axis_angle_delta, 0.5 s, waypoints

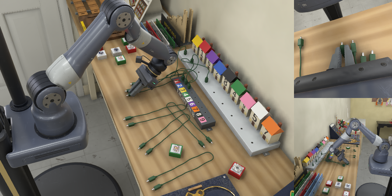R 402 97 866, -72 -4 -69, -5 100 0, 11. Base. Camera 117 -913 1848, 24 68 -70, 94 -33 0

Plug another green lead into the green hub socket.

position: 4.8 -2.4 12.0; rotation: -0.01 -1.00 -0.02 27.2; gripper: 0.0
base: 0.0 0.0 0.0
